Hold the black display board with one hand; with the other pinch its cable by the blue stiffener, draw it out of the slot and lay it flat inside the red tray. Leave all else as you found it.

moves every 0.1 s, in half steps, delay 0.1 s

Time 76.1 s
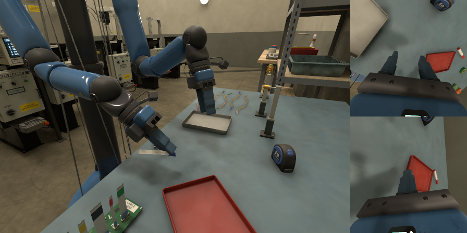C525 R497569343571566477550429450000e389517401 L528555379521593471513468406056e464530450

R523492460546554473500 L588442492481496465500
R520494466538546475500 L586442492482498467500
R514494475529534480500 L576448493484498471500
R511496485521522486500 L562458494486498475500
R505498492512512493500 L546468497491498481500
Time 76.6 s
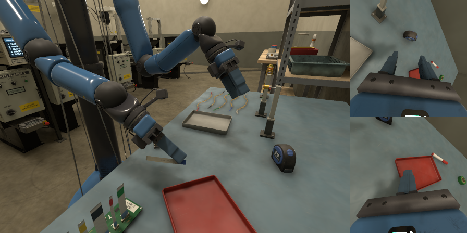C525 R503567333574560469506449414000e396511396 L551540376548577457503450413056e468529449

R502498498502504498500 L530476498493498486500
R498500500 L514488499
hold
hold
hold
hold
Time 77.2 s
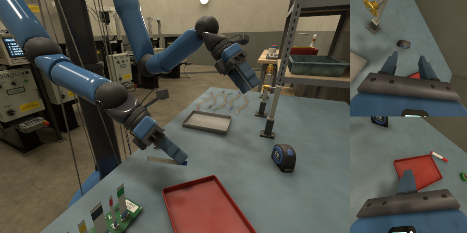C525 R503567333574559468502451413000e397509395 L556536376554571455499447415056e469529449

L500498500
hold
Re498508502
R500498500
Re494522504 L500498500e504514496
R500496500e494528504 Le508518493
Re492532505 Le508520493
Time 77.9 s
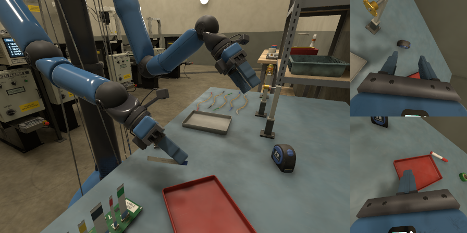C525 R503567333574559468502451413000e396512395 L556536376554571455499447415056e470531449

Re494530504 Le510520493
Re494534504 Le509524491
Re496536502 Le511526491
Re496538502 Le513526489
Re496540502 L500498500e515528487
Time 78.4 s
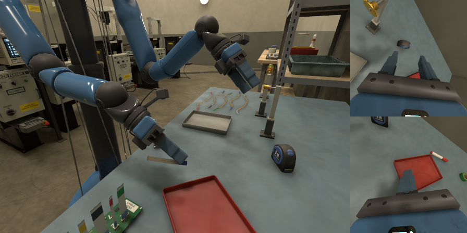C525 R503567333574559468502451413000e394521396 L556536376554571455499447415056e473537446

Re498542502 Le517530487
Re500542500 Le517530487
Re500540500 Le517528485
Re502538500 Le517528485
Re502538498 Le519528485
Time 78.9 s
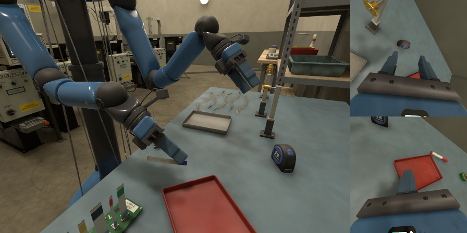C525 R503567333574559468502451413000e394533397 L556536376554571455499447415056e477545443

Re502538498 Le519528485
Re504536498 Le519526485
Re504534498 Le519524485
Re504534498 Le519524485
Re506534496 Le519524485
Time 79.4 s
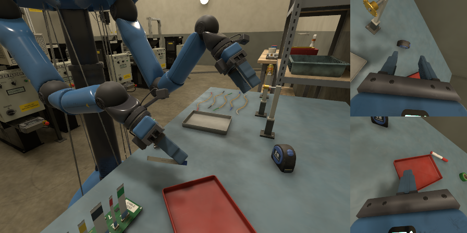C525 R503566333574559468502451413000e395543396 L556536376554571455499447415056e482552438

Re506534496 Le519522485
Re506532496 Le519522485
Re508532495 Le519520485
Re508532495 Le519520485
Re508530495 Le519520485
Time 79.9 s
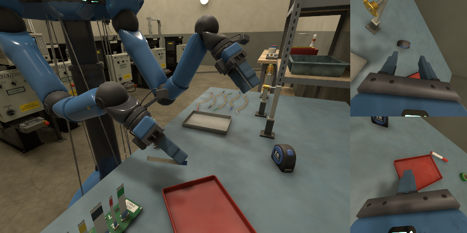C525 R503566333574559468502451413000e396553395 L556536376554571455499447415056e488558434

Re508526495 L500500500e517516487
R500500500e506520496 Le513512489
Re504514498 Le510510493
Re504512498 Le506508496
hold
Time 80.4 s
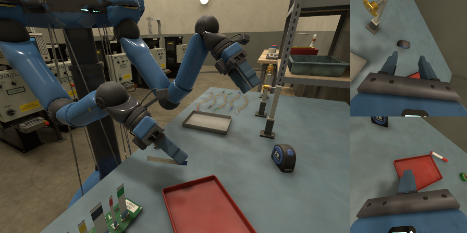C525 R503566333574559468502451413000e398559394 L556536376554571455499447415056e492562430

Re502506500 L500502500e502506498
hold
hold
hold
hold
R512508495
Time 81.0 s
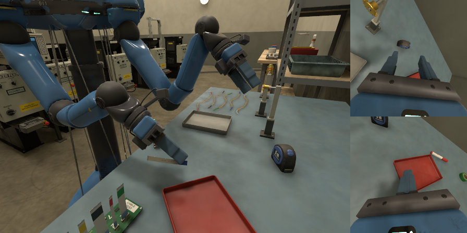C525 R503566333574559468502451413000e398560394 L556536376554571455499447415056e493563429

R525516486
R542524477 L500500500
R556532468
R558538468
R550540472
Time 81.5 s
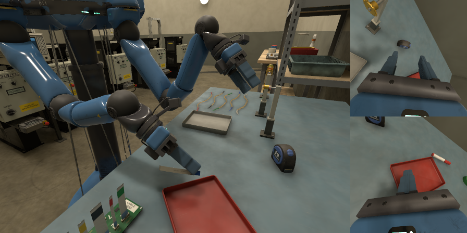C525 R512572328574560468502451413000e404553390 L556536376554571455499447415056e493563429

R533540482
R515540491
R506534496
R500522500
R500510500
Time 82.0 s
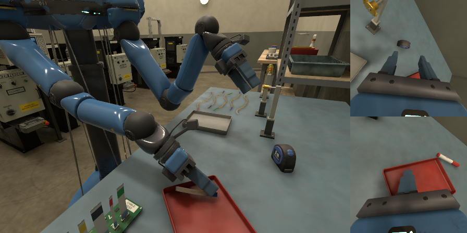C525 R521583323574559468502451413000e411540386 L556536376554571455499447415056e493563429

hold
hold
R498500500
R498500500500500500514
hold
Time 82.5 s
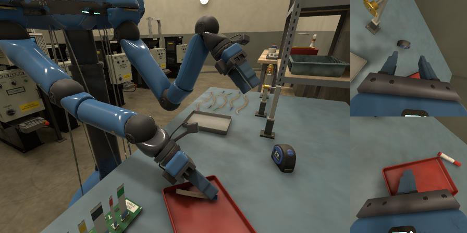C525 R521584323574559468502451413000e411540386 L556536376554571455499447415056e493563429

hold
hold
hold
hold
hold
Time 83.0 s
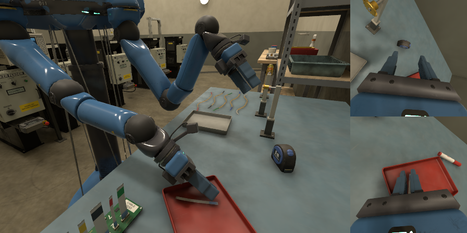C525 R521585323574559468502451413014e411540386 L556536376554571455499447415056e493563429

hold
R496482502500500500540
R490462505500500502540
R480442507505500516540
R473428510508502529540
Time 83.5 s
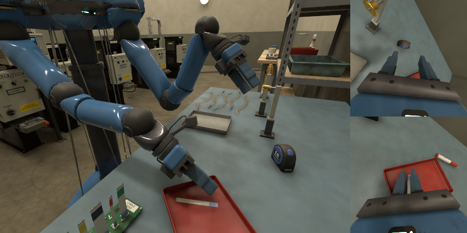C525 R519579324572561468503451413021e410543387 L556537376554571455499447415056e493563429

R471426512511504541540
R469436512514504549528
R475448510511502543500
R483464509508502529500
R490482505505502516500
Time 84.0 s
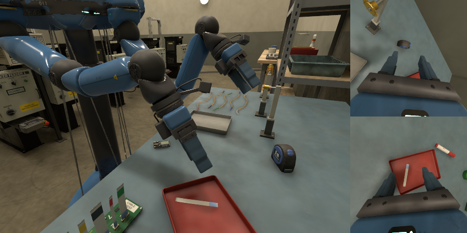C525 R512562326544586474516464408070e418525384 L556537376554571455499447415056e493563429

hold
R498498500
hold
hold
hold
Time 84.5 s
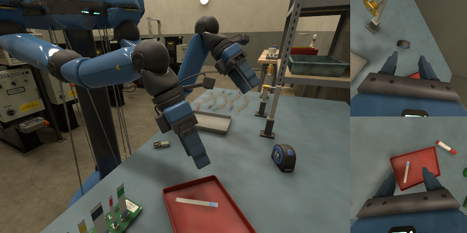C525 R511561326540588475517466408070e420518383 L556536376554571455499447415056e493563429

hold
hold
hold
hold
hold
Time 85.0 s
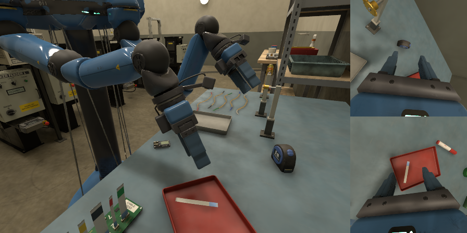C525 R511561326540588475517466408070e420518383 L556536376554571455499447415056e493563429

done
